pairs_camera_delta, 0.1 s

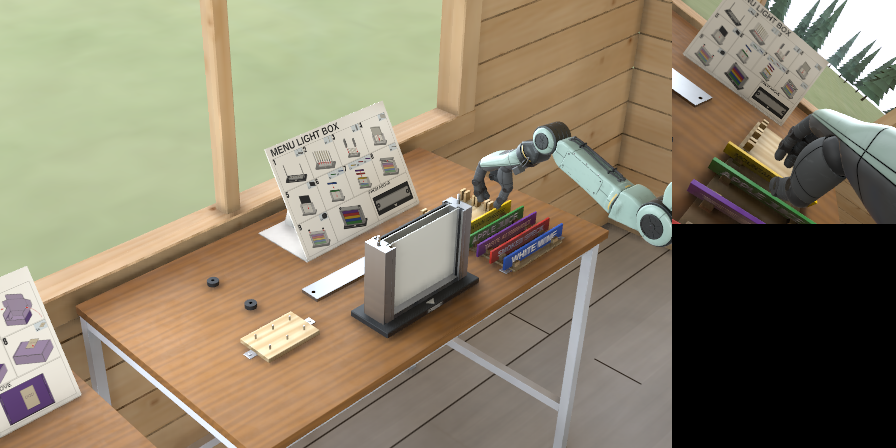R 396 -65 2465, -7 81 58, -68 -46 57, 25, tips 20 34 149, 31 78 150, 9 78 150, -13 48 80. Base. Camera 1344, -1 -85 -52

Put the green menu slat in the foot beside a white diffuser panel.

position x=+17 y=+24 z=+25 rotation rx=+0.4 ry=-0.1 rz=-0.1 thumb thumb_x=+0 thumb_y=+0 thumb_z=+0 index index_x=+1 index_y=+1 index_z=+1 ring ring_x=+0 ring_y=+0 ring_z=+0 | base forward=+0 left=+0 turn_left=+0.0
